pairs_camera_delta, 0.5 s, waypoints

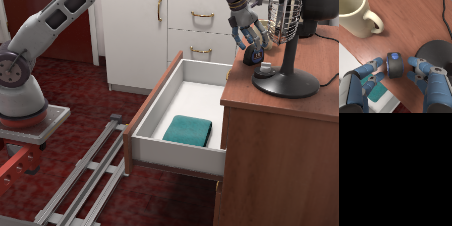R 287 -234 1369, 42 74 53, 50 30 -81, 52, tips 19 -34 146, 18 34 146, -18 34 147, -18 -34 146. Camera 916, 1 -86 -52

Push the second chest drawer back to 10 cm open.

position x=-70 y=-41 z=+4 rotation rx=+6.8 ry=+0.2 rz=+2.5 grip=+1 thumb thumb_x=+0 thumb_y=+0 thumb_z=+0 index index_x=+0 index_y=+0 index_z=+0 middle middle_x=+0 middle_y=+1 middle_z=+0 ring ring_x=+0 ring_y=+0 ring_z=+0
